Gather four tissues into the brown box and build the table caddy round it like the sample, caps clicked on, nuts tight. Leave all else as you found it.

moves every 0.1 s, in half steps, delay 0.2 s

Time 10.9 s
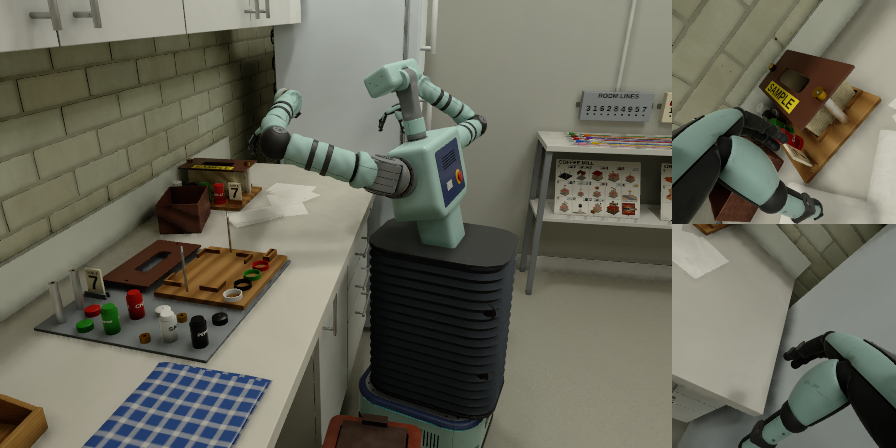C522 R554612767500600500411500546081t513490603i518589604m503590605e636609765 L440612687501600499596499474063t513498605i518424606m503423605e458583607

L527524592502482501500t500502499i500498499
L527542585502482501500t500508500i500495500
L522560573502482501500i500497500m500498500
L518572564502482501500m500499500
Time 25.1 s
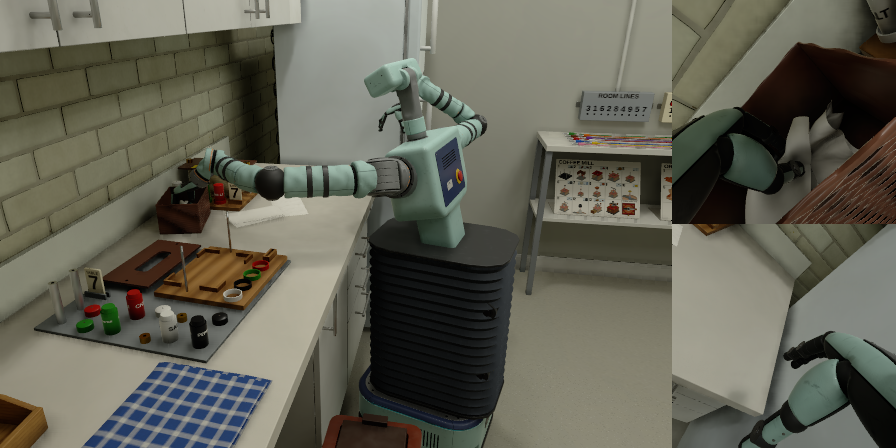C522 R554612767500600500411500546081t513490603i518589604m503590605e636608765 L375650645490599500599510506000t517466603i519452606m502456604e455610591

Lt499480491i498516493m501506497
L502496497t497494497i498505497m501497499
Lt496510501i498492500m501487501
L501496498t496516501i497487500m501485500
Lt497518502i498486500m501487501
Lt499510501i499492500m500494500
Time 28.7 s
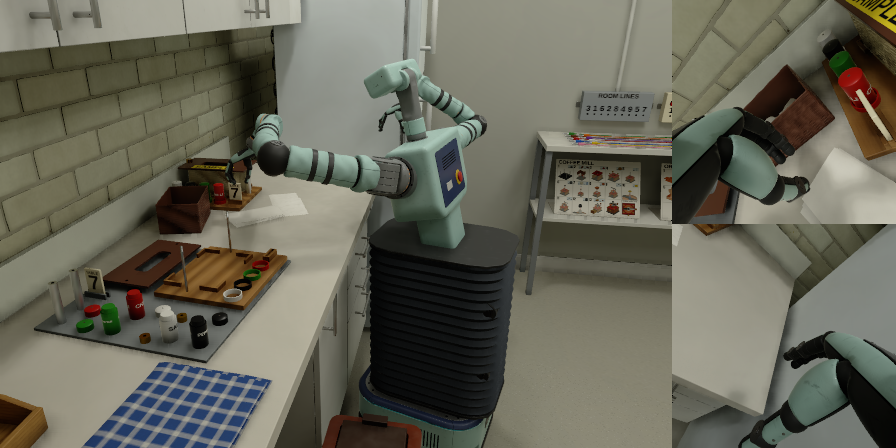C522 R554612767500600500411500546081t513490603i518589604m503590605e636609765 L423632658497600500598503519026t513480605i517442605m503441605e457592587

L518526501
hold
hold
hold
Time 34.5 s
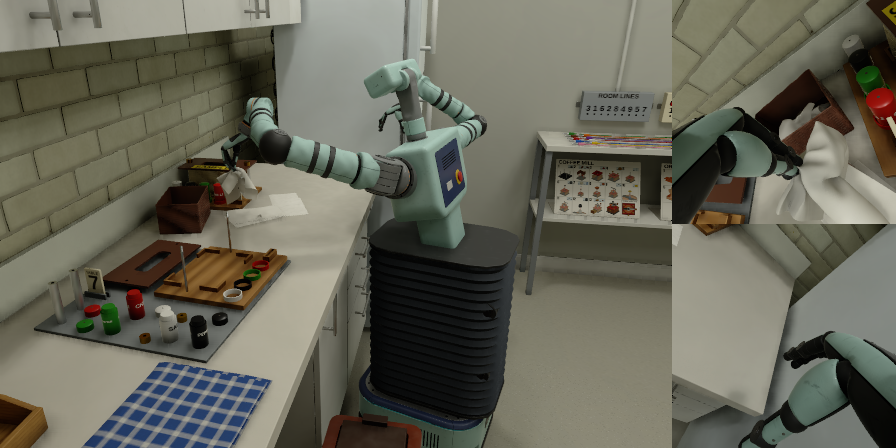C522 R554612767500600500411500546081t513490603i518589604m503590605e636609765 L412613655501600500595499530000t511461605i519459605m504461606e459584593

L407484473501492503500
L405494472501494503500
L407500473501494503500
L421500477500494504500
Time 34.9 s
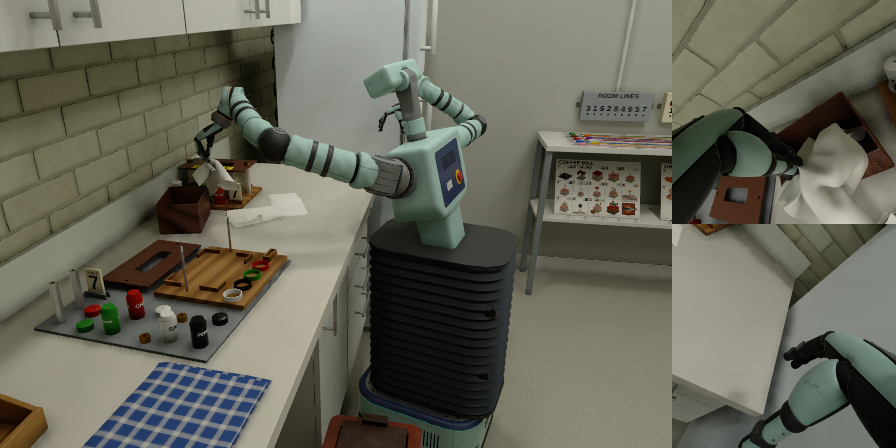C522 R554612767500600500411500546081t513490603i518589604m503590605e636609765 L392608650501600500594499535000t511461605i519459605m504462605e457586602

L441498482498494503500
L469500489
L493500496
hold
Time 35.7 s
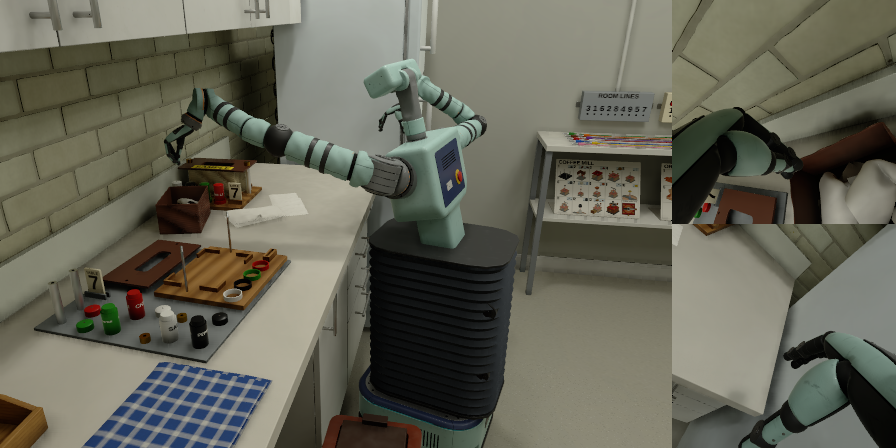C522 R554612767500600500411500546081t513490603i518589604m503590605e636609765 L375608645501600500592500539000t512458604i518462604m504460606e459587618

L506498497t502493497i499505498m500504498
Lt502493496
Lt501502500i500499501m500501500
Lt500506501i501496502m500499501
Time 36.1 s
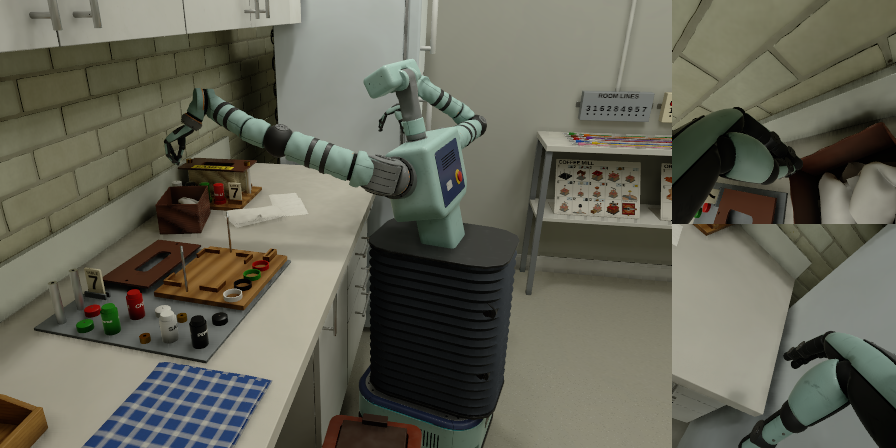C522 R554612767500600500411500546081t513490603i518589604m503590605e636609765 L376608645500600500592500539000t511458603i518461604m503458605e458587617

Lt500504500i501497501
Lm499499500
Lt499501500i501498501m499500500
L506498497t499501500i502498501
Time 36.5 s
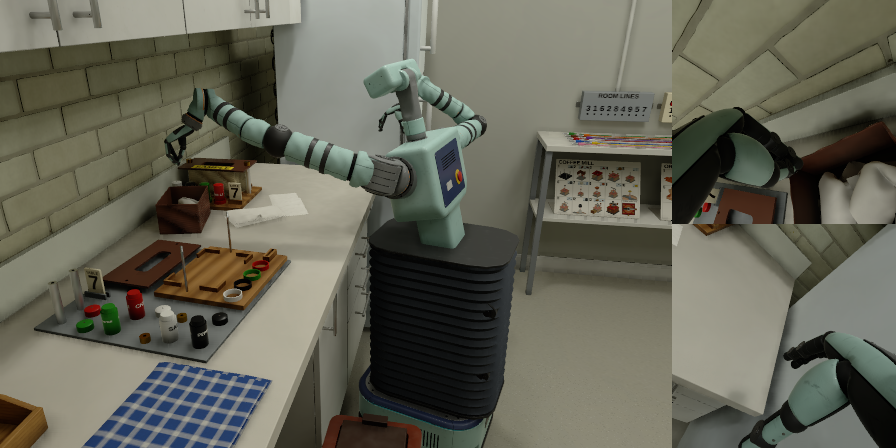C522 R554612767500600500411500546081t513490603i518589604m503590605e636609765 L376608645500600500592500539000t511460602i519461604m503458605e458587617

L522504499500508507500t499507501i503494502m499495501
L542508499498516515500t499516502i502485504m500486502
L554526494496520519500t498523501i502481502m500481502
L558546496497522517500t500518501i500484501m501486500
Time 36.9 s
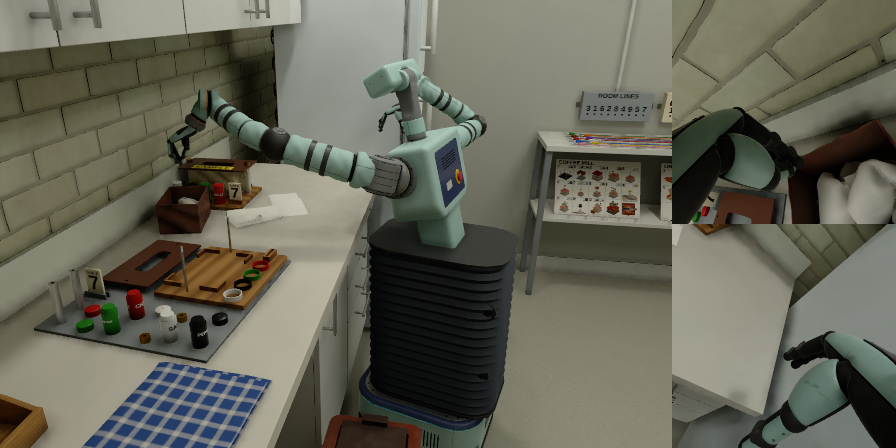C522 R554612767500600500411500546081t513490603i518589604m503590605e636609765 L380609646494600499594506534000t510465602i521455606m502454606e456589604

L551564500497524517500t501510500i499489499
L538572499497524517500i498495499
L526566499495522516500
L519554499495522516500t501500500i498500499
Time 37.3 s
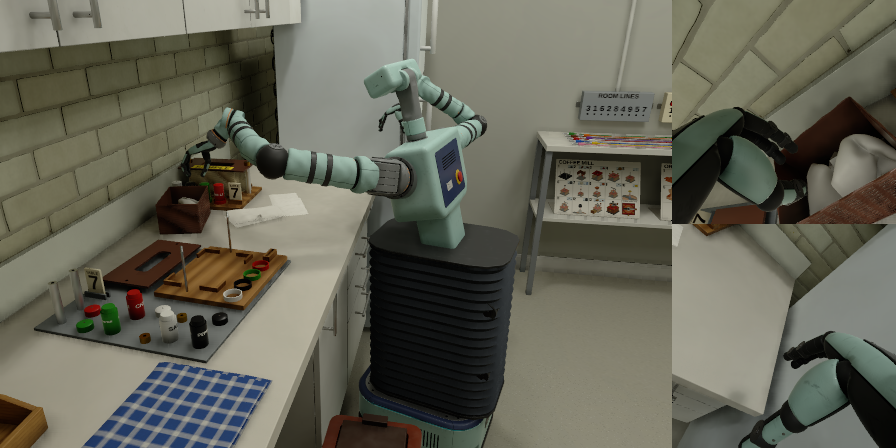C522 R554612767500600500411500546081t513490603i518589604m503590605e636609765 L390622646479598498596521517030t511482603i520440607m503440606e457595585

L512532500497516512500t501499501
L505510499
hold
Lt501499500i499501499m501501499
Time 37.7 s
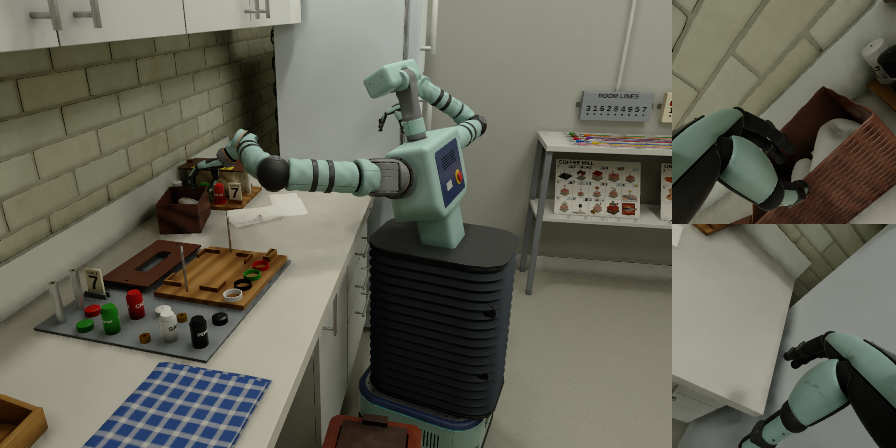C522 R554612766500600500411500546081t513490603i518589604m503590605e636609765 L392631646470596498595530505030t511482604i519440606m503440606e458599579

Lt501500500
hold
hold
L501496498
hold
L501496498
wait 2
L503518499500502500500
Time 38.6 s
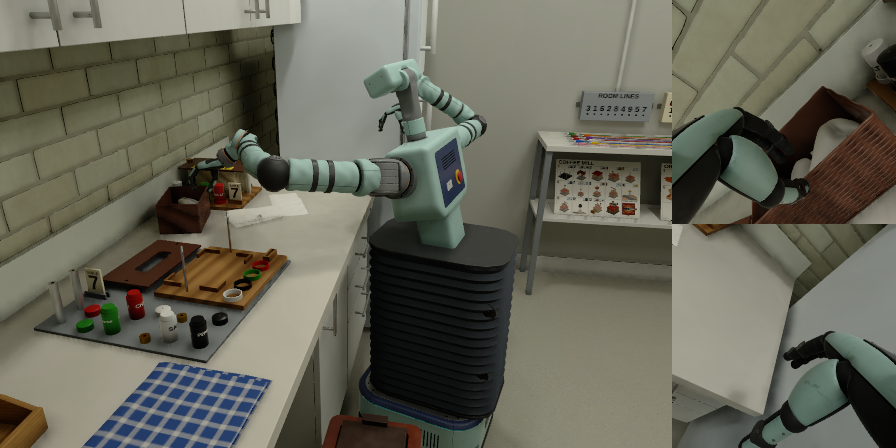C522 R554612767500600500411500546081t513490603i518589604m503590605e636609765 L391630646471596498595529505028t512481604i518441605m504441605e458599579

L503540499
L501544498
L501540498
L503524499
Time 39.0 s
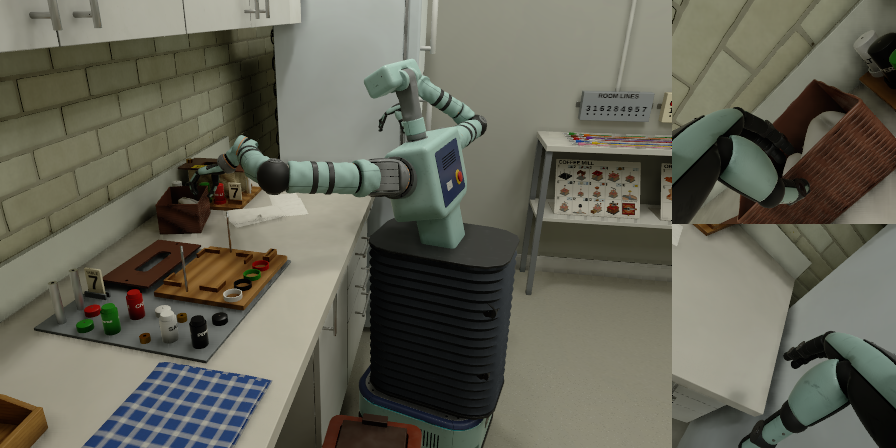C522 R554612767500600500411500546081t513490603i518589604m503590605e636609765 L392637646471596498596529505028t512481604i518441605m504441605e458602579

hold
hold
Lt500498500i500501500m500503500
Lt500496500i500503500m500505500
hold
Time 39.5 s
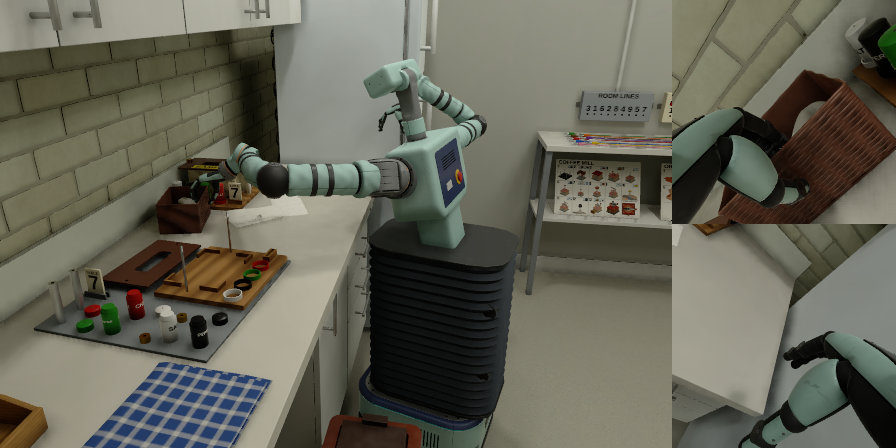C522 R554612767500600500411500546081t513490603i518589604m503590605e636609765 L392641646471596498596529505028t512481604i518441605m504441605e458604579

Lt500496500i500503500m500505500
Lt500497500i500503500m500505500
Lt500497500i500503500m500505500
Lt500497500i500503500m500505500
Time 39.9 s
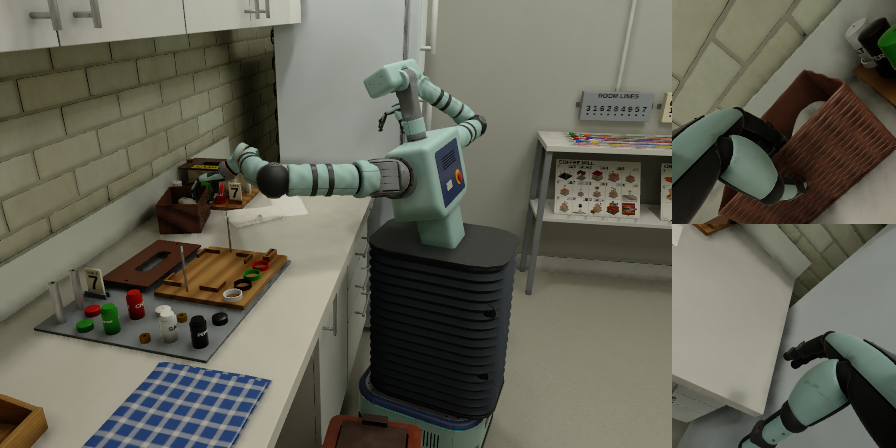C522 R554612767500600500411500546081t513490603i518589604m503590605e636609765 L392641646471596498596529505019t512477604i518444605m504447605e458604579

Lt500497500i500503500m500505500
Lt500497500i500503500m500505500
Lt500496500i500503500m500505500
Li500503501m500505500
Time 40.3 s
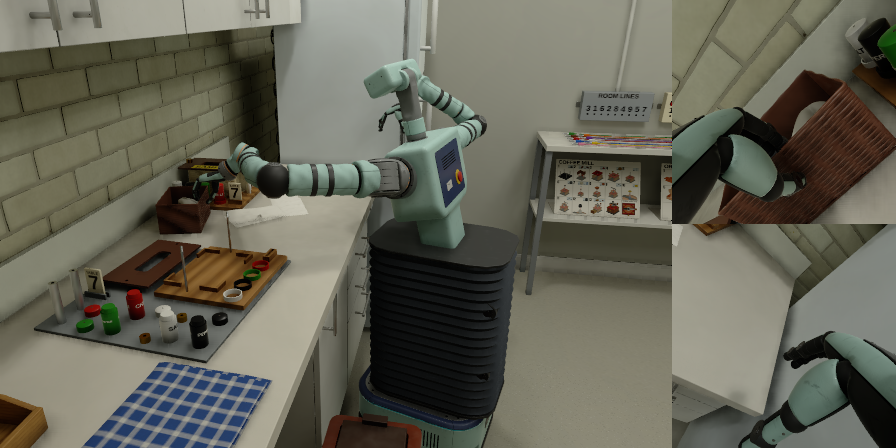C522 R554612767500600500411500546081t513490603i518589604m503590605e636609765 L392641646471596498596529505011t513473604i518448605m504453605e458604579

Lt500496500i500503500m500500499
Lt500496500i500505500
Lt500501500i500506500m500499500
hold
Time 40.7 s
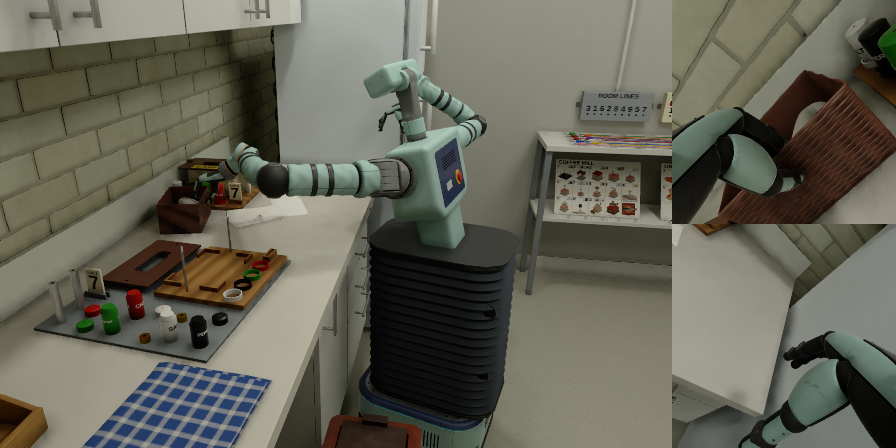C522 R554612767500600500411500546081t513490603i518589604m503590605e636609765 L392641646471596498596529505004t513470604i518451605m504456605e458604579

Lt500499500
Lt502481494i499510495m500505497
Lt504467482i498520488m501511493
Lt507460472i498526482m501514491
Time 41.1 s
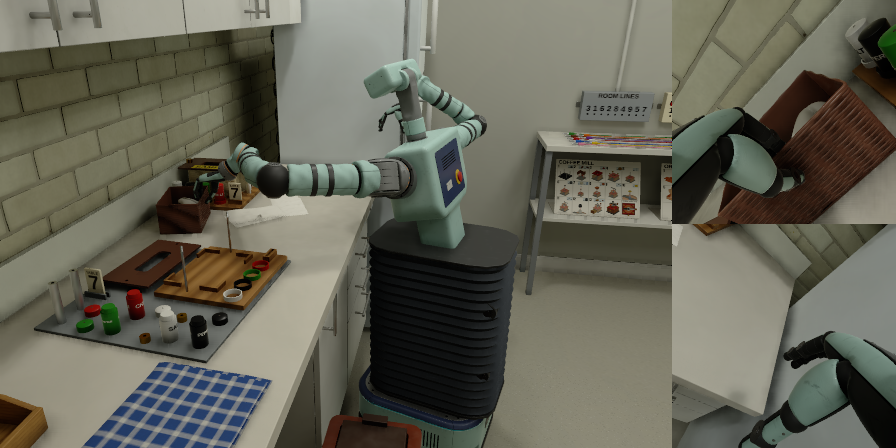C522 R554612767500600500411500546081t513490603i518589604m503590605e636609765 L392641646471596498596529505002t513470604i518456606m504455606e458604579

Lt506462473
Lt506464475m498515491
Li498527482
hold
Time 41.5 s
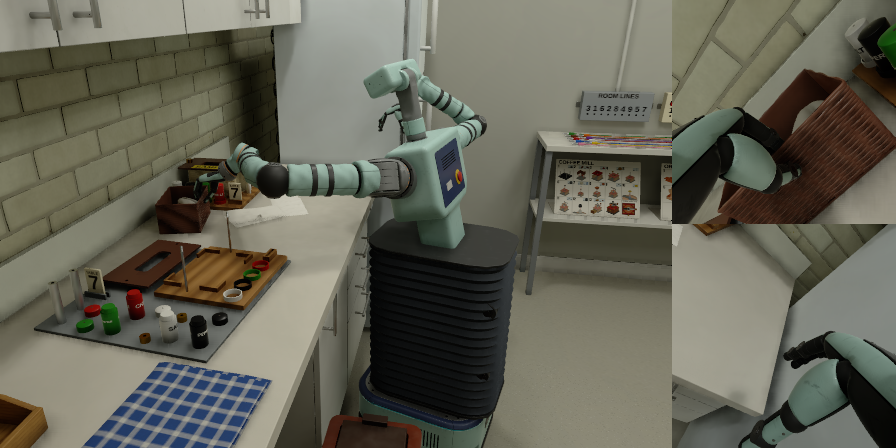C522 R554612767500600500411500546081t513490603i518589604m503590605e636609765 L392641646471596498596529505000t513465603i518456605m504455605e458604579

L502494497
L502482497
L501464498
L501446498
L504432498
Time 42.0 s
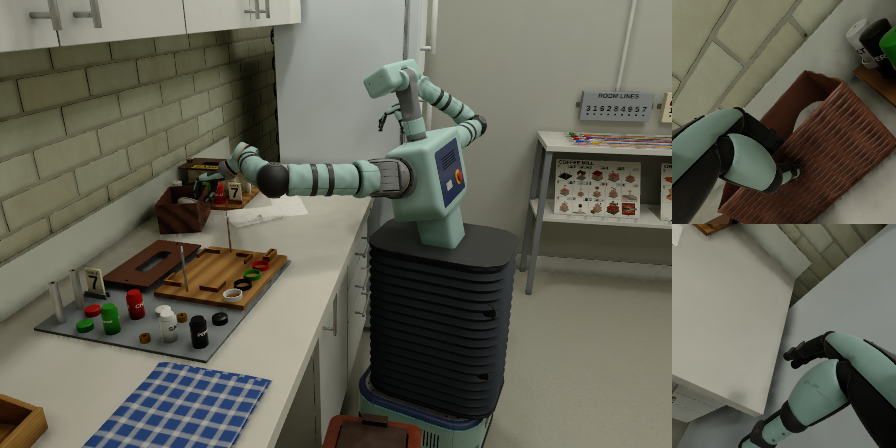C522 R554612767500600500411500546081t513490603i518589604m503590605e636609765 L392639646471596498596529505000t513465603i517456605m504456605e458602579

L512418495
L522406494
L527398493e508456502
L527394493e509452505
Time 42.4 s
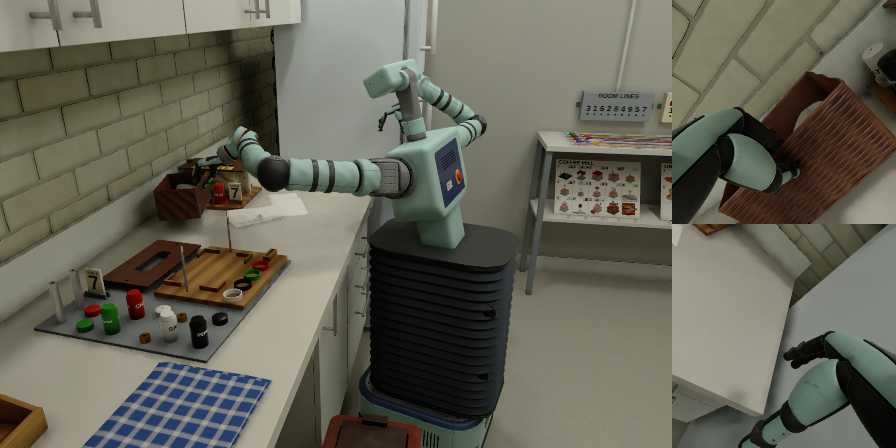C522 R554612767500600500411500546081t513490603i518589604m503590605e636609765 L393623646471596499596529505000t513465603i517456605m504455605e459596578

L528394491
L527398493
L522410494
L519430495
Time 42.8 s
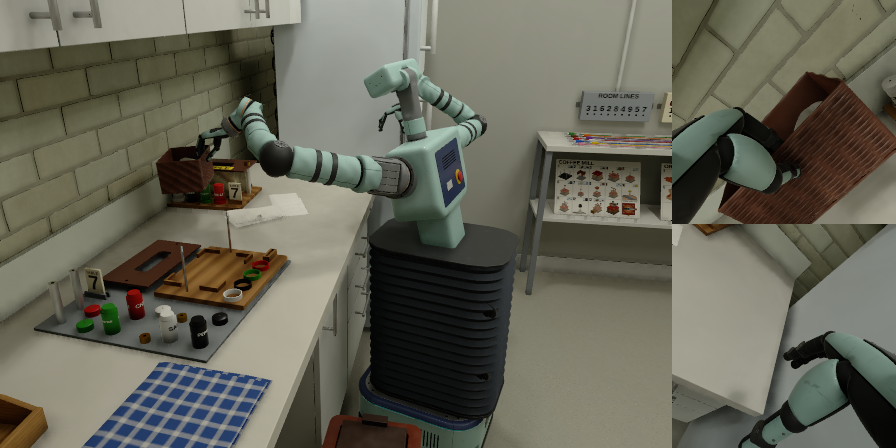C522 R554612767500600500411500546081t513490603i518589604m503590605e636609765 L399601644471596499596529505000t513465603i517456605m504455605e461586579

L512460495
hold
hold
L501496498
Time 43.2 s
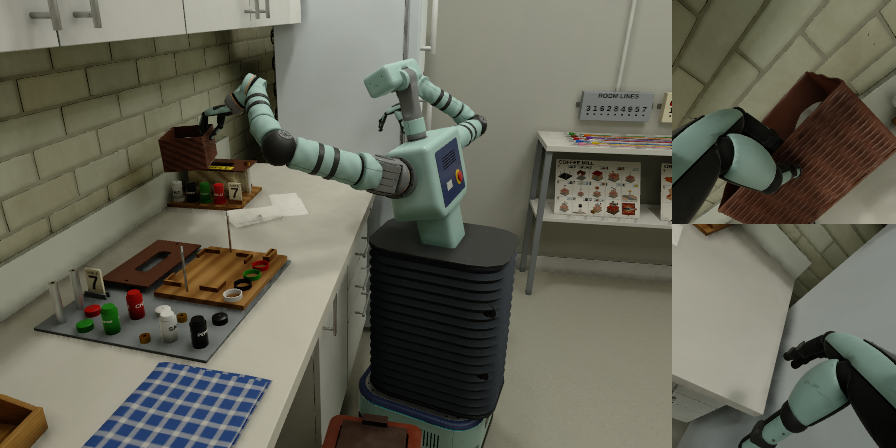C522 R554612767500600500411500546081t513490603i518589604m503590605e636609765 L402589644471596498596529505000t513465603i517456605m504455605e462582580

hold
hold
hold
hold
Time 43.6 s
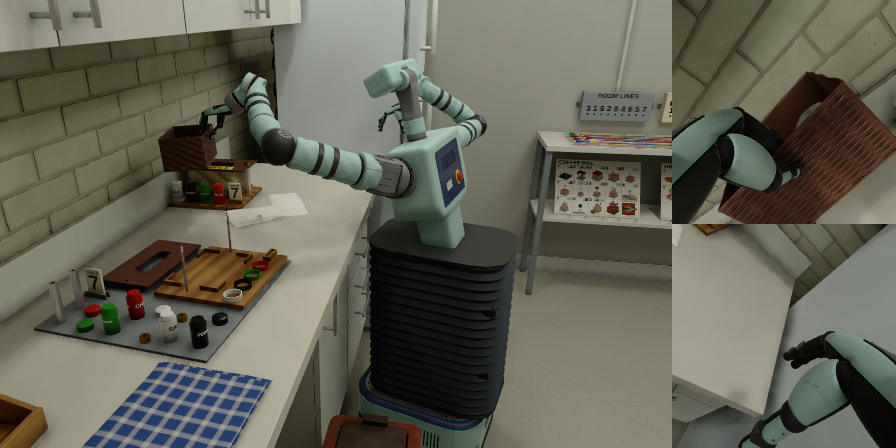C522 R554612767500600500411500546081t513490603i518589604m503590605e636609765 L402589644471596498596529505000t513465603i517456605m504455605e462582580

hold
hold
B500504506
B500512521
L500498493502500501500i498527482m500516490 B500522539
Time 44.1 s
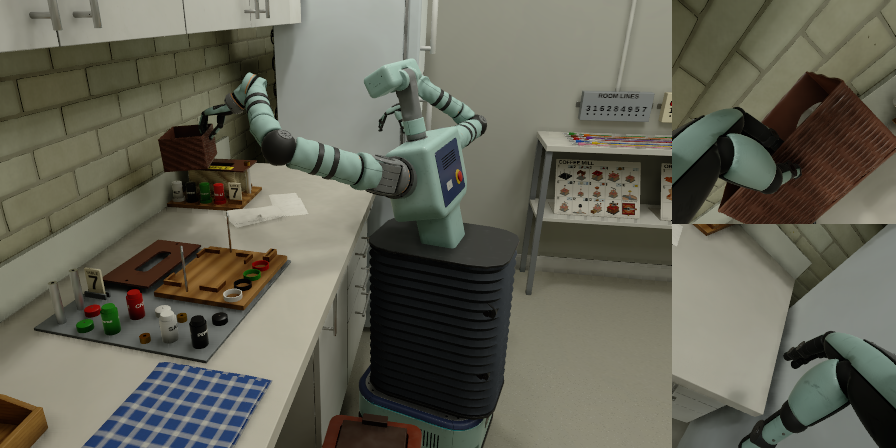C522 R553613766500600500411500546081t513490603i518589604m503590605e635609765 L402589643471596498596529505000t513465603i517456605m504455605e462582579

B499530552
B499534559
B499535560
B499531554
